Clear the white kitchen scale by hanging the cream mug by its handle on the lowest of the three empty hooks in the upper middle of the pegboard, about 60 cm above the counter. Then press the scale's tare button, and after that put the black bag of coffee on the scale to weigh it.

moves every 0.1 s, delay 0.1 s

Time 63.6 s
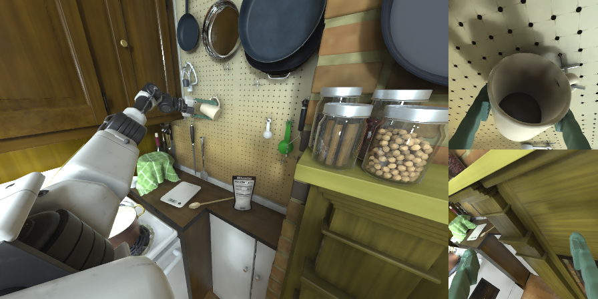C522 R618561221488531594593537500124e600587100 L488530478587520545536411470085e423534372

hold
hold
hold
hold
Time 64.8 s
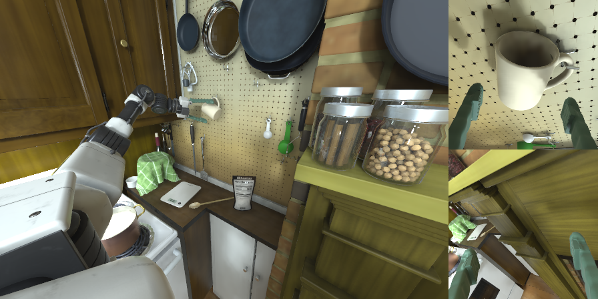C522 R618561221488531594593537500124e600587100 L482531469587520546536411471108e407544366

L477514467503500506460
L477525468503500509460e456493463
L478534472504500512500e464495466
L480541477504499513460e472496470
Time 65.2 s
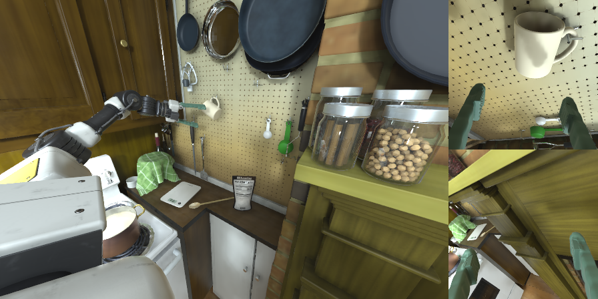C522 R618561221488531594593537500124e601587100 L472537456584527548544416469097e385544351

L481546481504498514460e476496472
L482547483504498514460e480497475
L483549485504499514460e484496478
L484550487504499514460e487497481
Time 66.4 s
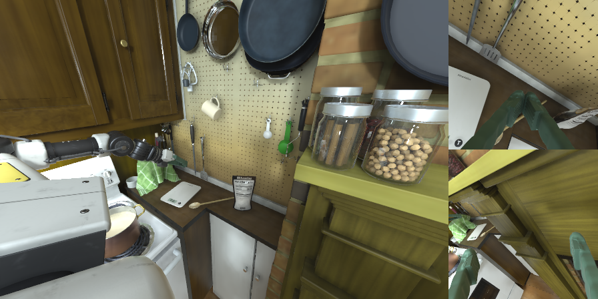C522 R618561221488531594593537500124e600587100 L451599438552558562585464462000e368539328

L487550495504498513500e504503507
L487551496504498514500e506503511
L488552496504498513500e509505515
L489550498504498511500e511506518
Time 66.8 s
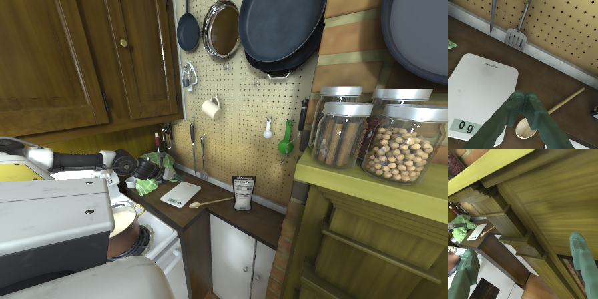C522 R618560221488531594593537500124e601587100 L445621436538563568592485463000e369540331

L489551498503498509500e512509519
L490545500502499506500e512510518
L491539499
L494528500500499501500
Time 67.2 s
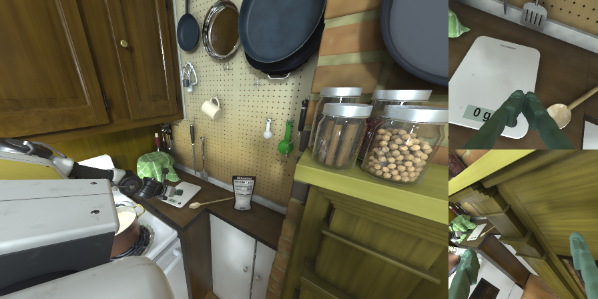C522 R618561221488531594593537500124e600587100 L440642435528564571593499464000e374544339

L498516500
L500508500
hold
hold
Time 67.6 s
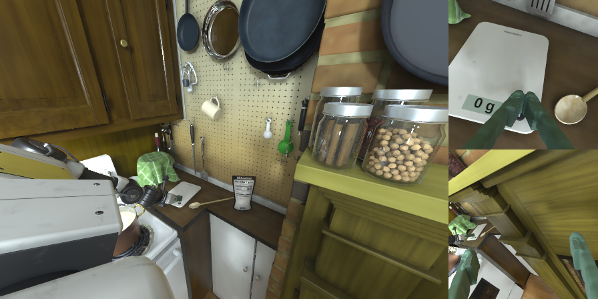C522 R618560221488531594593537500124e600587100 L439651435527564572594500465000e377546343

L500500500
hold
L500502500
L500505500
L500509500
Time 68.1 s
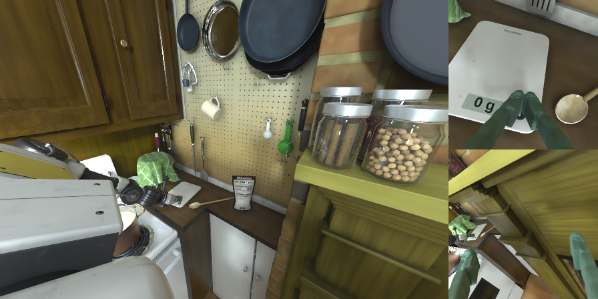C522 R618560221488531594593537500124e600587100 L439652435527564572594500465000e377546343

L500511500
L499511500
L499510500
L499509500
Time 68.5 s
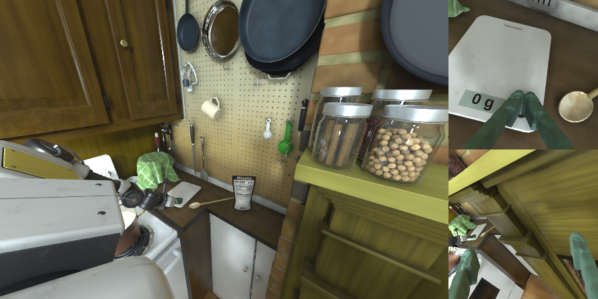C522 R618561221488531594593537500124e600587100 L439655436527564572594499465000e379547346

L499510500
hold
hold
L499505500499501501500
L500499500499502501540
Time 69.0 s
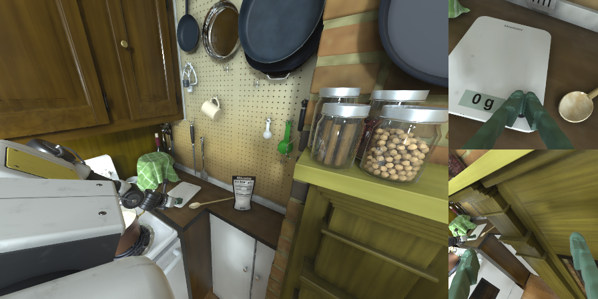C522 R618561221488531594593537500124e600587101 L439655436527563572594500465000e379548347

L502486499499505501540
L505471499500508500540e486491483
L510459498500512500540e483489478
L515453498500515500537e485488479
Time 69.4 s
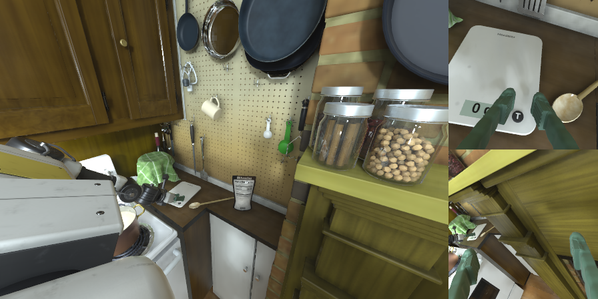C522 R618560221488531594593536500124e601587100 L440647435533564569590500457030e376545342

L522452498500517500500e490489485
L528454499500518500500e494491490
L533457499499518500500
L536461497499518500500
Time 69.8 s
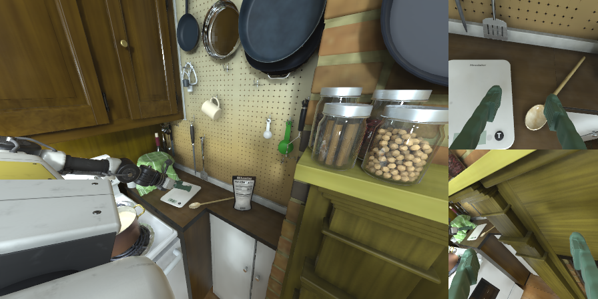C522 R618560221488531594593537500124e600587100 L450627434549564559577501436060e371540335

L540463497500518499500
L543466497500518499500
L545469497500518500500
L546472497500518500500
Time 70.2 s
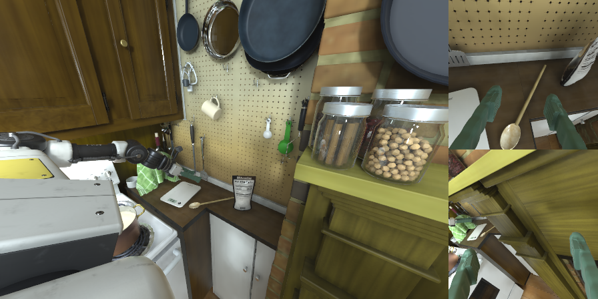C522 R618560221488531594593536500124e601587100 L468611433563564544557500418060e374539339

L548476497500518500500
L550478496500518500500
L551482496500518500500
L552485496500518500500
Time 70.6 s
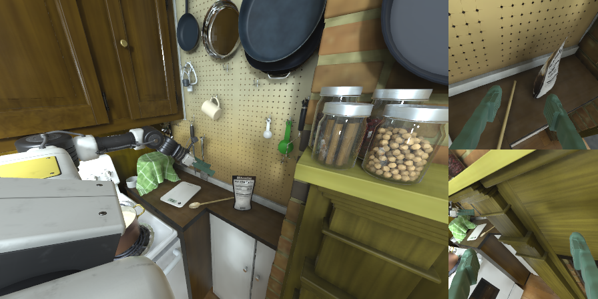C522 R618560221488531594593536500124e601587100 L488600431572564525533500406060e384543350

L553489496500518500500
L552493496500517500500e551518535
L548497496500516500500e551511529
L541500497500514500500e549507524
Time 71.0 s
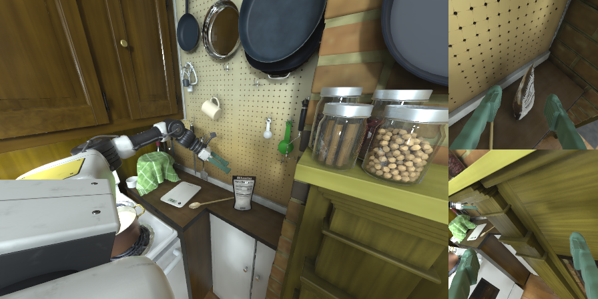C522 R618561221488531594593536500124e601587100 L511597429577564506507500400060e403552364

L529502497500510501500
L518501498500506500500
L508501499
hold
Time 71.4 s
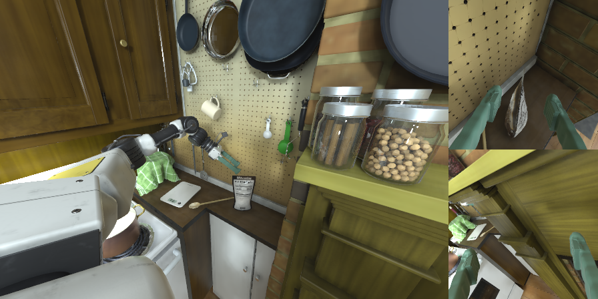C522 R618560221488531594593537500124e600587100 L522597428577564495494500400060e419553372

hold
hold
hold
hold
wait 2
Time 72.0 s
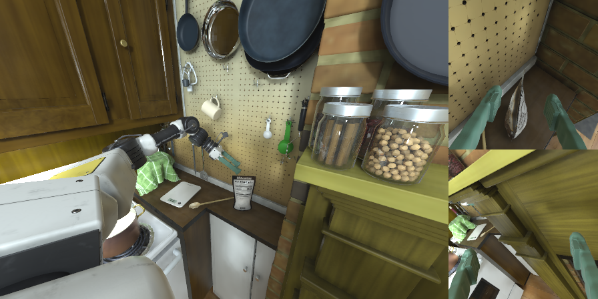C522 R618560221488531594593537500124e600587100 L522597428577564495494500400060e420554372

hold
L501503500
L503506500
L506512500
L509516500
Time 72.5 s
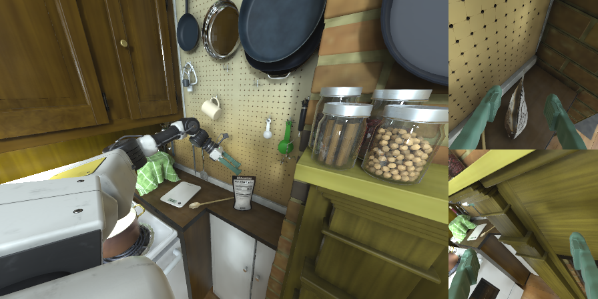C522 R618560221488531594593537500124e600587100 L523599428577564495494500400060e420554372

L511522499
L513524499
L512523499
L510519500
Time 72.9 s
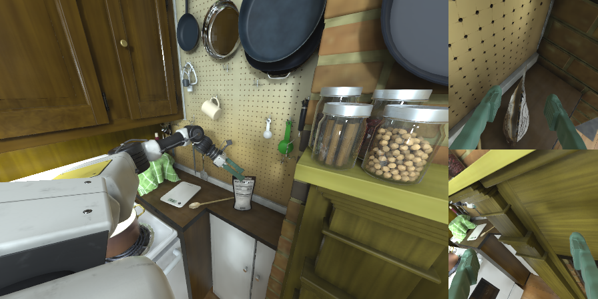C522 R618560221488531594593537500124e600587100 L528608428577564495494500400060e422557373

L506513500
L504508500
L502504500
hold
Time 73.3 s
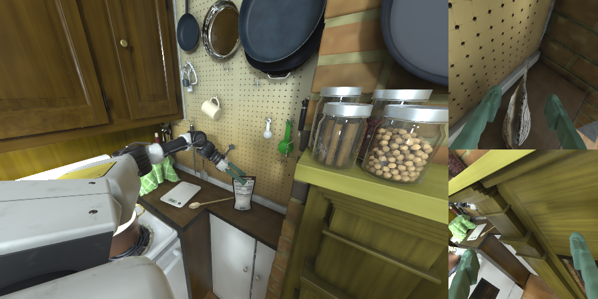C522 R618560221488531594593536500124e601587100 L531613428577564495494500400060e424560373

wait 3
L500500500500500500460
L500500500500500500460
L500500500500500500460
hold
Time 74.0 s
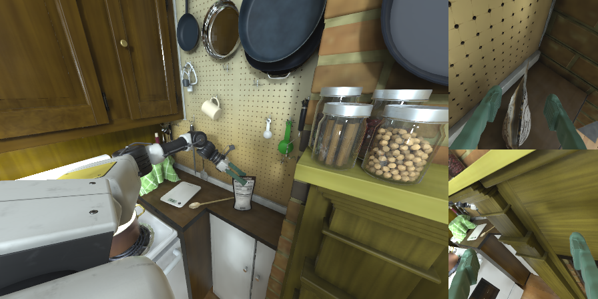C522 R618560221488531594593537500124e600587100 L531613428577564495494500400056e424560373

L500500500500500500460
L500500500500500500463
hold
hold
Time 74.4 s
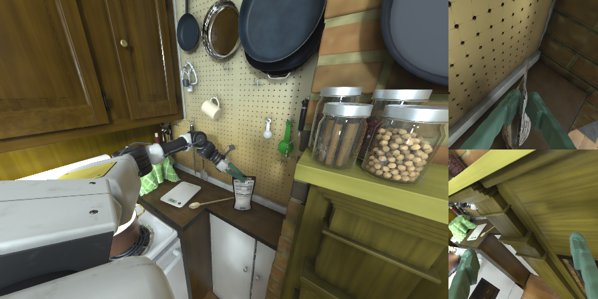C522 R618560221488531594593537500124e600587100 L531613428577564495494500400003e424560373

hold
hold
L500499500
L497495500
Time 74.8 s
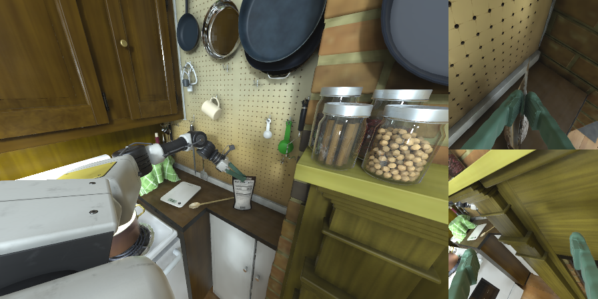C522 R618560221488531594593537500124e600587100 L531613428577564495494500400002e424560373

L494490501
L487482502500498500500
L480476504500496500500
L471473507500493500500
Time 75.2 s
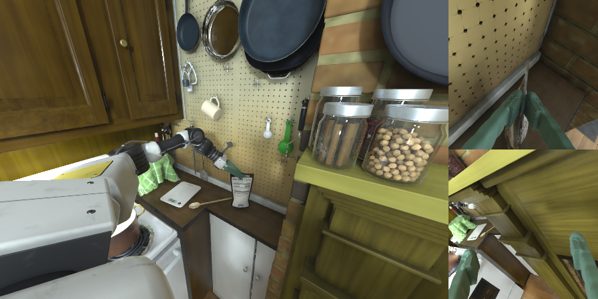C522 R618560221488531594593537500124e600587100 L526608429576564497496500400002e422558372

L466474510500489500500
L461479513500485500500
L459483515500483499500
L457487515500482499500
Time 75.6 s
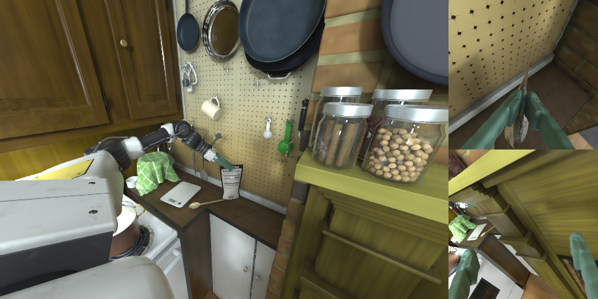C522 R618560221488531594593537500124e600587100 L512599434575565511514500401002e409554367

L456489516500482500500
L455492517500482500500
L456494517500482500500
L455497517500482500500
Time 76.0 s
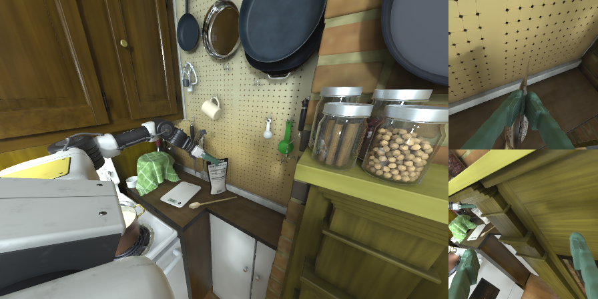C522 R618560221488531594593537500124e600587100 L493595441570564531540500409002e393548358

L455498517500482500500e480491482
L455501517500482501500
L455501518500481500500
L455504518500481500500
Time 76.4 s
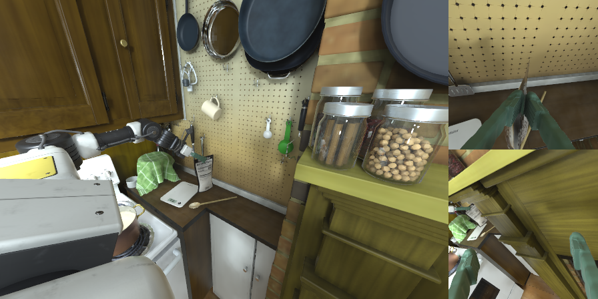C522 R618560221488531594593537500124e601587100 L474594448559564548563500423002e384543350

L455506517500482500500
L455508516500482501500
L456510516500482501500
L459513516500485500500e494500493
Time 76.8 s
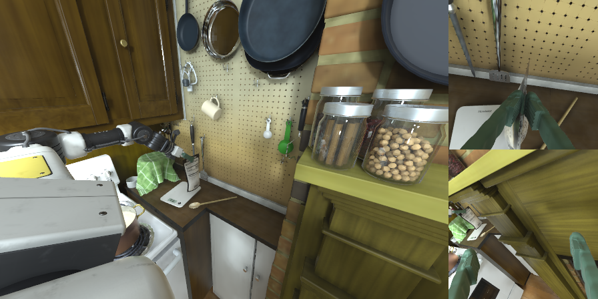C522 R618560221488531594593537500124e601587100 L454598456544565562582500442002e379540345

L461516514500488500500e496502496
L469517511500492500500
L477518508500495501500
L487515504
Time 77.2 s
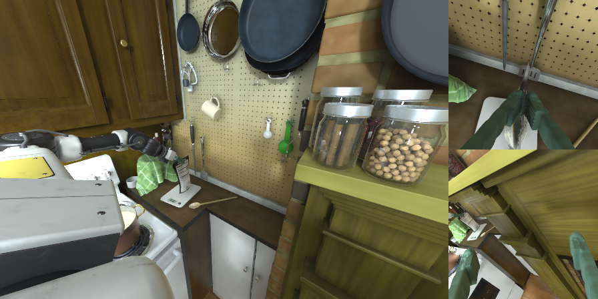C522 R618560221488531594593536500124e601587100 L439605462534564569590499456002e378540343

L494510501
L498505500
L500503499
hold
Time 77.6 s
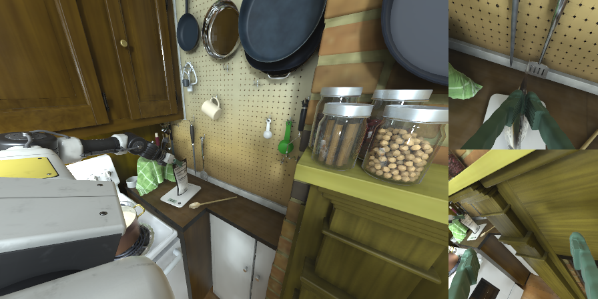C522 R618561221488531594593537500124e600587100 L436609463533564569590500457002e378540343

hold
L500501500
hold
L500501500500500500540
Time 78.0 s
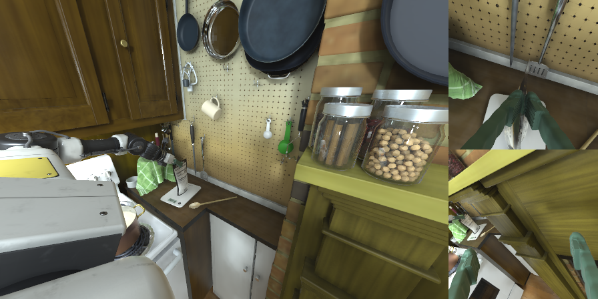C522 R618561221488531594593537500124e600587100 L436609463533564569590500457002e378540343

L500501500500500500540
L500501501500500500540
L501501501500500500540
L500500500500500500532
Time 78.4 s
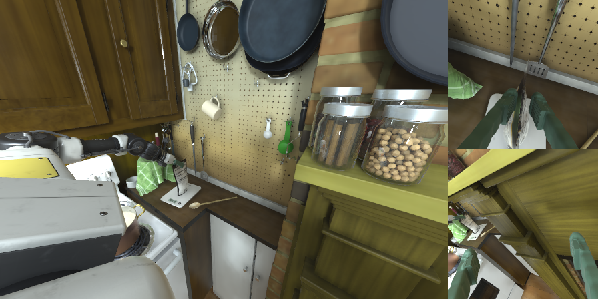C522 R618561221488531594593537500124e600587100 L436609463533564569590500457025e378540343

hold
hold
hold
hold
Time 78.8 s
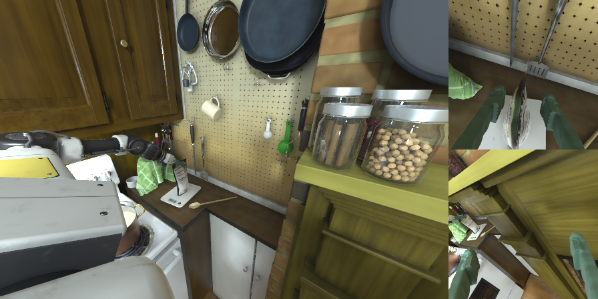C522 R618561221488531594593537500124e600587100 L436609463533564569590500457050e378540343

L499497498
L498492495
L496485490
L493479486
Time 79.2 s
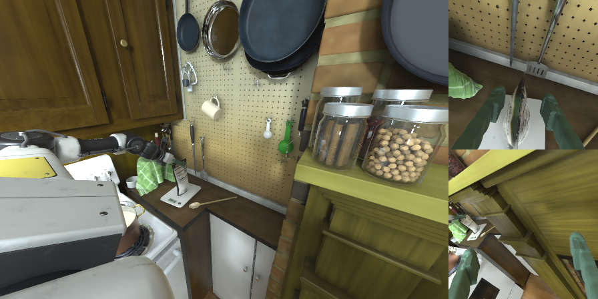C522 R618561221488531594593537500124e600587100 L436607461533564569590500457050e377539342

L491473481
L490469479e486491478
L491471481
L492477484
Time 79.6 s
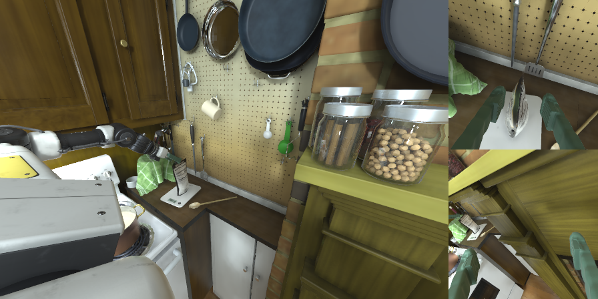C522 R618561221488531594593537500124e600587100 L432595453533564570590501457050e372535334

L495484489
L497490494
L498496498
hold
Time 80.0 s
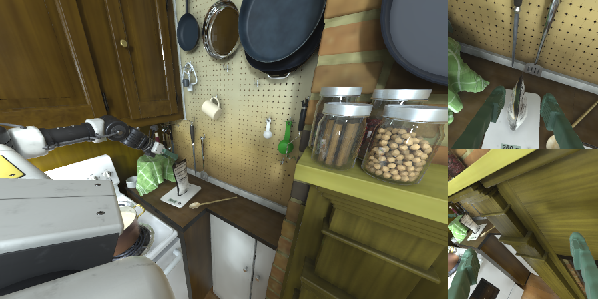C522 R618560221488531594593537500124e600587100 L430589449533564569590500457050e369533329

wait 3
L501500500
L502500500
hold
hold
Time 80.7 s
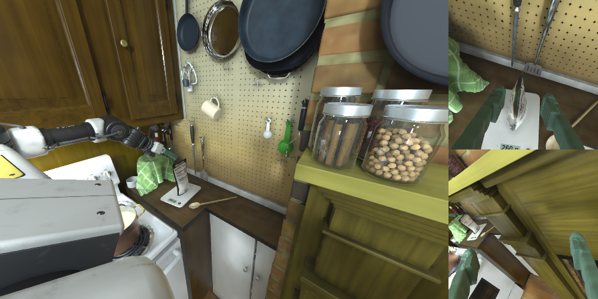C522 R618560221488531594593537500124e600587100 L430589449533564569590500457050e369532329

hold
hold
hold
hold
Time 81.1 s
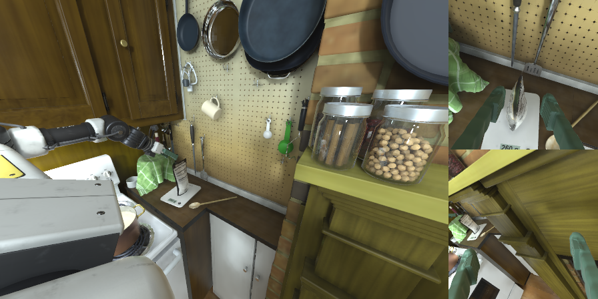C522 R618560221488531594593537500124e600587100 L430589449533564569590500457050e369532329

hold
hold
hold
hold
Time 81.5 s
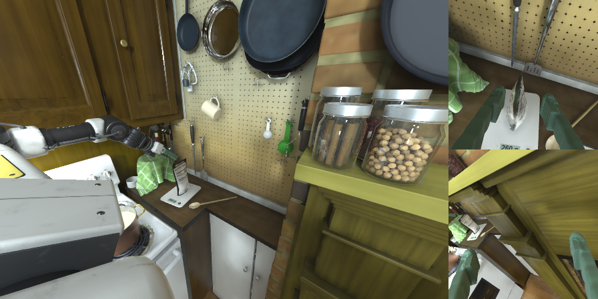C522 R618560221488531594593537500124e600587100 L430589449533564569590500457050e369532329

done
